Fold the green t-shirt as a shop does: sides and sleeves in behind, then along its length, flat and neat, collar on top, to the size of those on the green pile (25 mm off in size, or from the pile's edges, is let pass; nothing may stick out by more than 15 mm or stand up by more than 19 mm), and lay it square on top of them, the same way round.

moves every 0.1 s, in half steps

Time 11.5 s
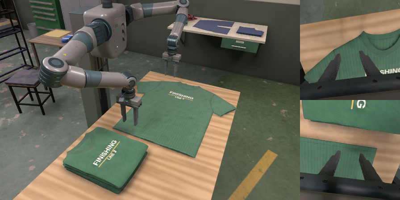C534 R475699488500600500410500543060e405600450 L541699626500600501590500457060e561589697

R496542500 L500544504
R497542499e519512499 L501544504
R496542500e517514500 L499542503
R497540499 L499540503
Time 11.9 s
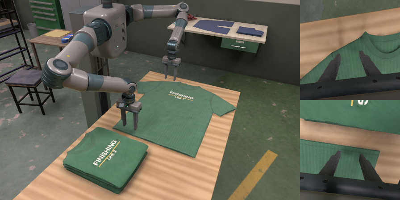C534 R474707487500600500410500543060e408601450 L541707626500600501590500457060e561597697

R498536501 L499536503
R498532501 L500534504
R498526501 L500528504
L499516503
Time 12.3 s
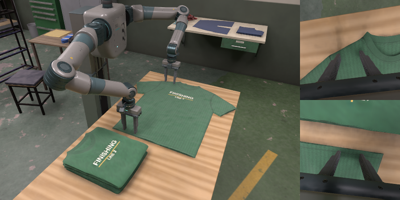C534 R474713487500600500410500543060e411603449 L542713627500600500590500457060e561601696

R498506501
hold
hold
hold
R499502503 L501504502
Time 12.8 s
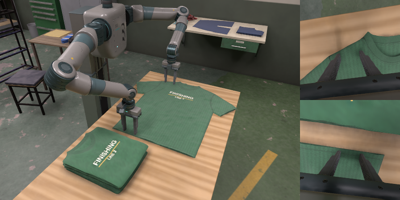C534 R474714487500600500410500543060e411603449 L541714626500600500590500457060e561602696

R499506503 L501508502
R499506503 L499508503
hold
hold
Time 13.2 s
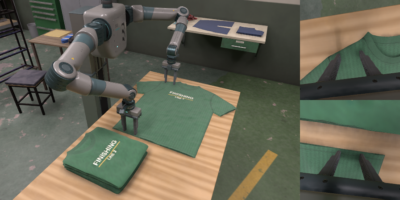C534 R474715487500600500410500543060e412603449 L542715626500600500590500457060e561603696

hold
R503500501500502500494 L501502502500500500494
R504500499500502500490 L504502500500500500490
R506500498 L506502498
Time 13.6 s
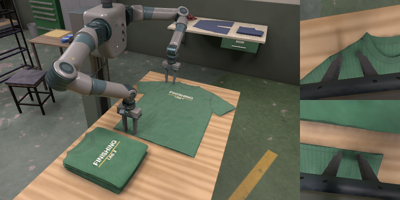C534 R475715487500600500410500544050e412603449 L542715626500600500590500457050e561603696

R506500498500500500490 L506502498500500500490
R507500497500500500490 L507502497500500500490
R507500497500500500496 L508502499500500500496
R507500497 L508502499
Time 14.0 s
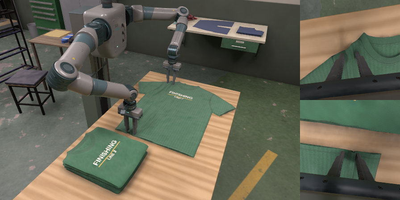C534 R476715486500600501410500544036e413603449 L543715626500600500590500456036e561603695

R507500497497500499493 L508502499500500500493
R507500497 L507502497
R507500497500500500494 L507502497500500500495
R509500496500500500500 L507502497
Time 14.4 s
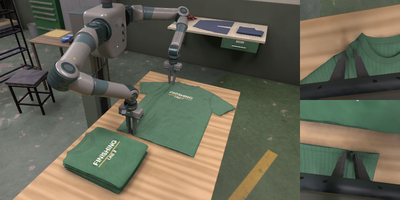C534 R477715486500600500410500544023e414603449 L545715625500600500590500456024e561602695

R509500496500500500495 L507502497500500500494
R507500497 L508502499
R507500497500500500494 L508502499500500500494
R507500497 L508502499
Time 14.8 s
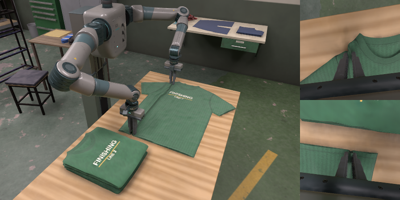C534 R478715485500600500410500544013e415603449 L546715624500600500590500456013e561602695

R507500497499498498494 L507502497499500498494
R507500497499498498494 L507502497499500498494
R506500498 L507502497
hold
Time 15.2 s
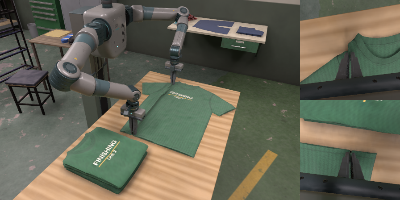C534 R480715484500600500410500543006e416603449 L547715624500600500590500456006e561602694

hold
R502500499498500501490
hold
hold
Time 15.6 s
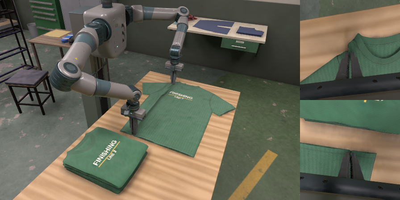C534 R480715484500600500410500543005e416603449 L547715624500600500590500456006e561602694

hold
R500494500 L501494502
R502486499 L503488501e502484499
R509478495 L510480498
R516472492 L518472495
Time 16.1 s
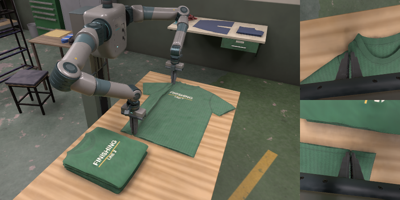C534 R481713484500600500410500543005e416603449 L548713623500600500590500456006e562600694

R522468490 L522468491
R527464487 L528464489
R530462484 L532464488
R532458483 L534460487
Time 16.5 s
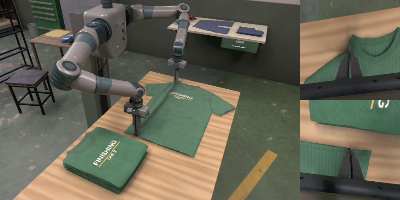C534 R484708482500600500410500543005e417602449 L552708622500600500590500456006e562596694

R534456483 L535458486
R536454482 L537454486
R538452481 L539454485
R540450480e525482497 L541452484
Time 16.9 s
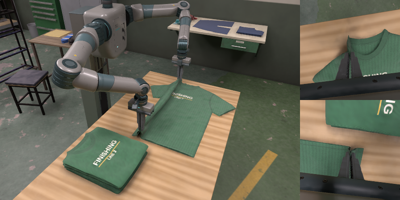C534 R491700478500600500410500543005e418600449 L559700619500600500590500456006e562591693

R542448480e525480499 L542450482
R542448480e527482498 L543448479
R543446479e526484501 L544446481
R544446481e530484501 L544448481
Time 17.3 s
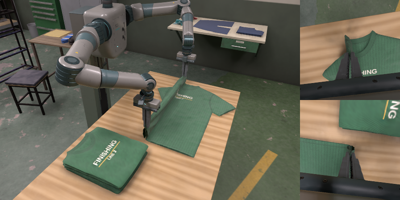C534 R499692474500600500410500543005e422597449 L567692615500600500590500456006e562586691

R546444480e532482500 L546446480
R546446480e532482500 L546446480
R545444478e535482502 L546446480
R545444478e537478503 L545444478
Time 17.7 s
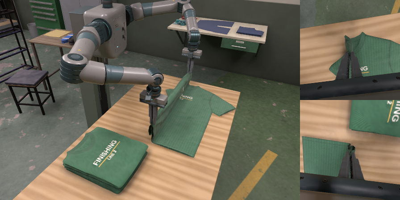C534 R507682470500600500410500543005e427594449 L575682611500600500590500456006e562582689

R543444479 L544446481
R544446481 L542448482
R542446482 L542448482
R540448482 L542448480e500480472
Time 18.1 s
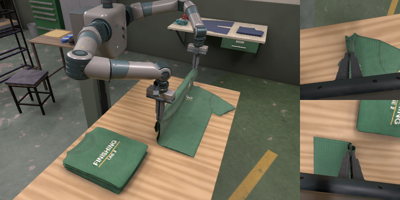C534 R515673466500600500410500543005e433590449 L583673607500600500590500456006e562578685

R540450480 L540450482e500482472
R538452481 L540452482e500484472
R538454483 L537454484e500488472
R535456485 L535456485e500490472
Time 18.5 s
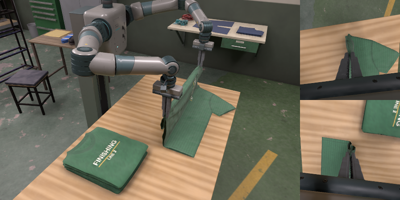C534 R522665463500600500410500543005e438587450 L590665604500600500590500456006e561575681

R534458487 L532460488e500490472
R529460487 L530462489
R525464488 L527466487
R524466489 L526468490
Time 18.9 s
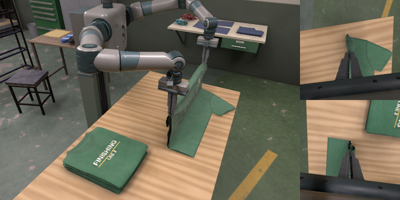C534 R528659460500600500410500543005e443585451 L596659601500600500590500456006e561573677

R522470491 L522472491
R519474493 L517476494
L510484498
hold
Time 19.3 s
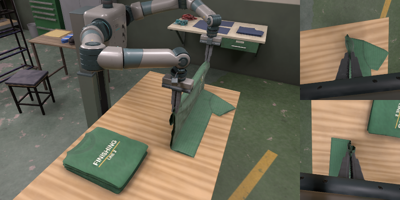C534 R532655458500600500410500543005e446583452 L600655599500600500590500456006e561572674

hold
R499496503
L499498503
hold
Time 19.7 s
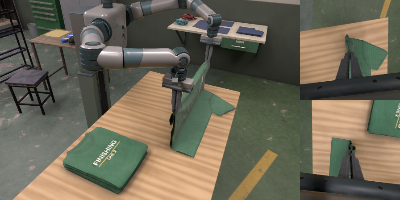C534 R532654458500600500410500543005e446583452 L600655599500600500590500456006e561572674

hold
hold
hold
hold
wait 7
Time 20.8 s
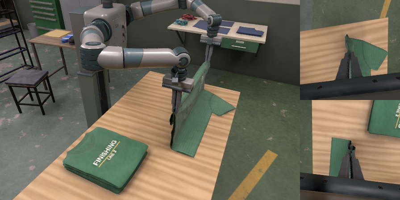C534 R532655458500600500410500543005e446583452 L600655599500600500590500456006e561572674

R493502505499500498500 L493504505
R488508507 L488508509
R484514508 L485514510499500498500
R482514509499500498500 L483516511
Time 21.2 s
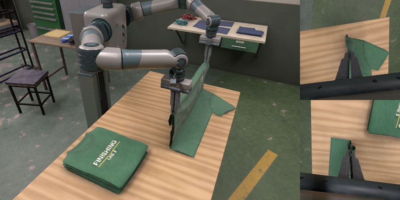C534 R530656459501600500410501543005e445584452 L598656600501600500590499456006e561572676

R481516512499500496500 L481518512497500497500
R477518513 L477518513497500497500
R475518514498502494500 L475518514498500494500
R472518515496500495500 L472518517498500494500
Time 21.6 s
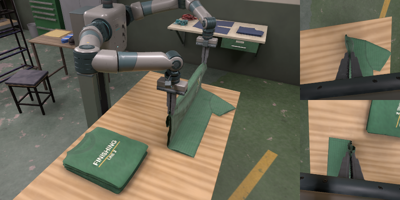C534 R527660461503600498410504544005e440586451 L595660602503600499590496456006e561573679

R470518516495500493500 L470518516498500494500
R468518517497500493500 L469520519495500493500
R466518517497500493500 L467520519495500493500
R464520518497500493500 L465522520495500493500e496500529
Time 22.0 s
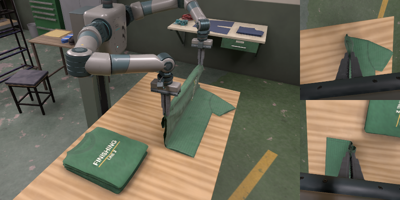C534 R522663463507600497410508543005e433588450 L590663604507600497590492456006e561573685

R465522520495500491500 L462524519497500493500
R463526521495500491500 L463526521496500491500
R463528521495500491500 L462528519496500489500
R465530520496500489500 L465530520494500490500
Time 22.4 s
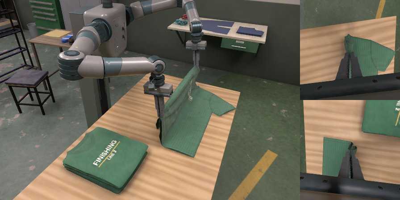C534 R516668466512599494411514543005e426591449 L584668607513599494589486457006e560573690

R466532517495500487500 L465534520493500488500
R464534518492500486500 L467536519493500488500
R464536518492500486500 L465538520492500486500
R465536520492500484500 L465538520492500486500
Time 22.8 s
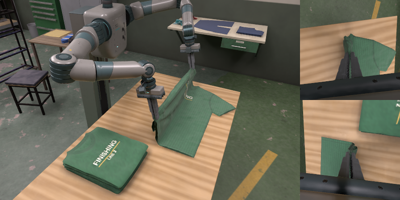C534 R509675469521597489412524542005e417594449 L577675610521597490587476457006e559576695

R464538518492500484500 L465540520492500484500
R465538520492500484500 L465540520492500484500e500528517
R464540518494500485500 L464540518492500486500
R464540518494500485500 L464538518492500486500
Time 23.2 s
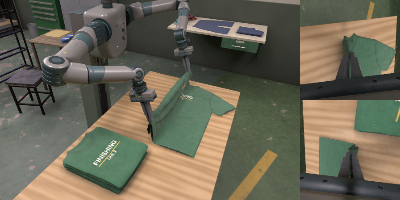C534 R503682472530594485415533541005e408598450 L572683613530594485585466459006e559580698

R464538518495500487500 L463540521493500488500
R463538521494500490500 L463538521494500490500
R463534521495500491500 L463538521497500493500
R461534521 L463536521498500494500
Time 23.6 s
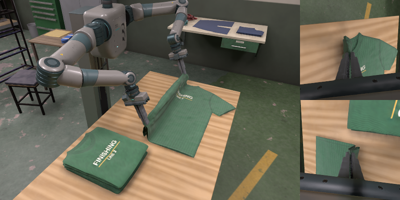C534 R497689475536592482418540540005e401600451 L565689616536592483582460460006e559588701

R460532520 L461534521e501534502
R459532522 L459532522
R459528522 L459528522501500502500
R459526522501500502500 L457528523
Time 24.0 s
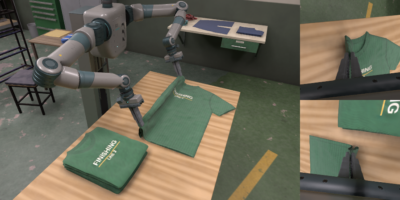C534 R490695478536591482418541540005e398601451 L558695619536592482582460460006e559594702

R458524520 L459526522
R458524520501500504500 L457526523501500504500
R459524522 L461524521e495536510
R461524521501500504500 L461524521501500504500e491548516
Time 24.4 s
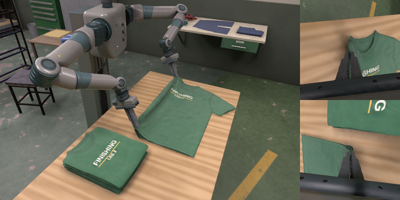C534 R483700482535592483417539540005e395601452 L551700622535592483583461460006e559600704

R463524521 L462524519e491550516
R464524518501500502500 L465526520501500504500e492540514
R466524517501500502500 L468524517e495530504
R470522516501500502500 L468524517
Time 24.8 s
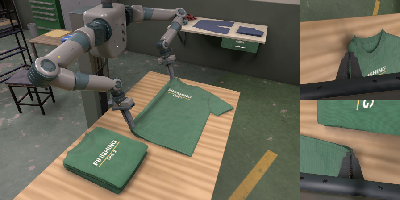C534 R477704485534593483417537540005e394601453 L545704625533593484584463459006e558607706

R470522516501500504500 L470522516501500502500
R472520515 L472522517
R473520514 L474522516
R475520514501500502500 L475520514501500502500
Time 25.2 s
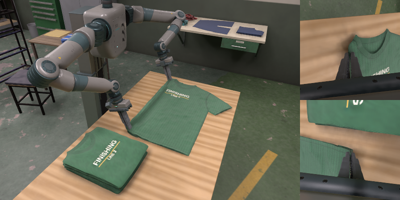C534 R473708487532593484416536541005e393602453 L541708627532593484584464459006e557612707

R477518513 L477518513
R478516510501500502500 L478516510503500501500e495526504
R480514510 L481516512e491532510
R484512508 L485514510501500502500e486534514
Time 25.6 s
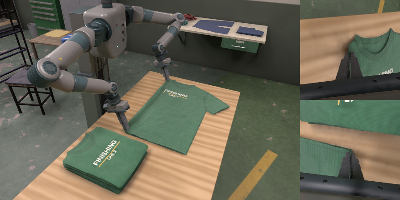C534 R469711488531594485416535541005e394602453 L537712629531594485584465459006e556617708

L490508508
hold
R497498503
hold
hold
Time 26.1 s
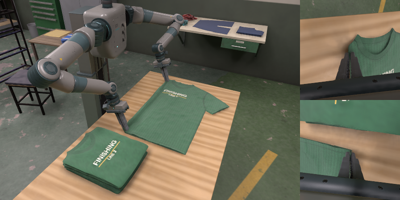C534 R469712489531594485416535541005e394603453 L537712630531594485584466459006e554619710

R493496505501500504515 L493496505501500504514
R488494507505500507525 L488494507505500507524
R484492508507500512500 L484492508506500510500
R482492509508500514506 L480494510507500512506
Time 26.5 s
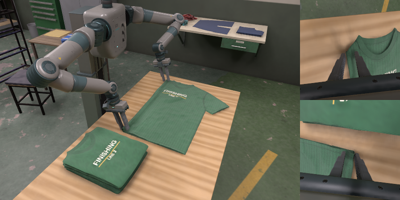C534 R467712490527596487414529542036e393602453 L535712631526596487586471458036e555618709

R480494510506500517500 L479494512508500516500
R477494513507500519504 L477494513510500520504
R475494514510500520500 L477494513510500520500
R473494514510500522504 L475494512510500520504
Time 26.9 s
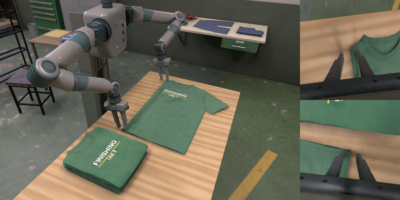C534 R463711491516598492411518543044e393602453 L531711632516598493588483457044e556614708

R475492514510500520500 L473492514510500520500
R475488514509500518506 L473488514509500518506e508472493
R479478512508500516500 L479480512506500517500
R483468511508500514506 L484470508506498515506
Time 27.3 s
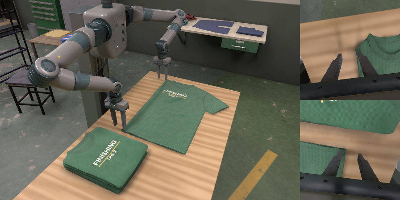C534 R459709493505600498410505544056e394602453 L527709634505600497590494456056e557610707

R492456507504500511500 L491458505505498513500
R501446502503500507504 L501446502505500509504
R515440494502500506500 L515440494
R525440488 L527440487
